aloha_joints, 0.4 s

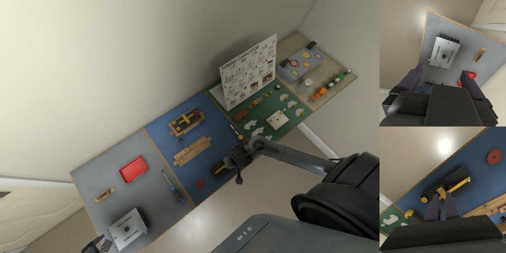R joints -28 39 -15 113 -57 -60 113, 187 -279 87, 0 0 -100, 45 89 0, 16. L joints -33 -3 8 134 55 -100 35, 221 325 219, 11 -9 -99, 99 14 10, 94. Torso joints 651. Base. Head -36 69. Camera 205 -33 956, 29 -22 -93, -59 -81 0
[-0.573, -0.050, 0.140, 2.341, 0.967, -1.739, 0.606, 1.00, -0.487, 0.675, -0.257, 1.976, -0.988, -1.054, 1.979, 0.17, 0.651, 0.000, 0.000, 0.000, -0.635, 1.198]

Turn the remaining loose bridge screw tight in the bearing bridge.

[-0.573, -0.050, 0.140, 2.342, 0.967, -1.739, 0.606, 1.00, -0.330, 0.841, -0.490, 1.970, -0.978, -0.964, 1.360, 0.17, 0.651, 0.000, 0.000, 0.000, -0.633, 1.198]
